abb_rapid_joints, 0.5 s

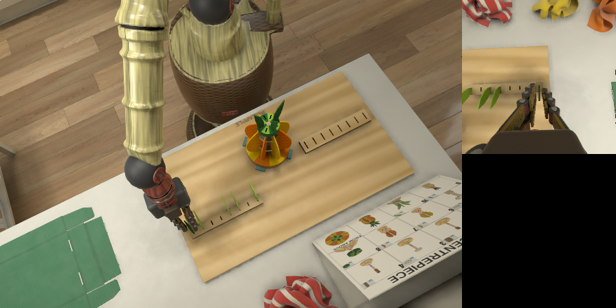R joints 19 9 31 94 20 34 -54, 616 -149 89, 28 10 -96, 33 -94 0, 13. Torso joints 138. Camera 780 29 1028, -34 -4 -94, 12 99 -8
MoveAbsJ [19.2,8.8,31.1,94.3,19.7,33.6,-53.8], vmax, fine, tool0;
g_MoveTo 13.0;
Set_torso [138.4];

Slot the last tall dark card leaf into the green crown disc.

MoveAbsJ [19.2,8.9,31.1,94.3,19.7,33.6,-53.8], vmax, fine, tool0;
g_MoveTo 0.0;
